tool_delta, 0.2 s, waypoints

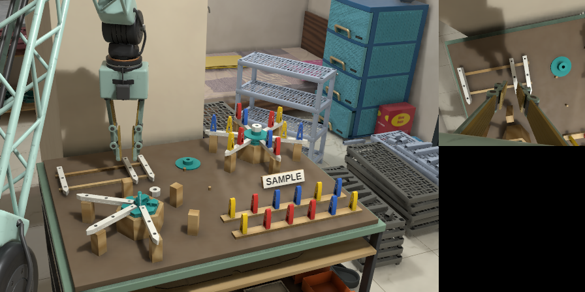R -220 667 1277, 0 100 -2, 100 0 8, 29. Base. Camera 1538, 2 45 89, 100 -5 0

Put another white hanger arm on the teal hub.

R528502508500502473500 B500500500
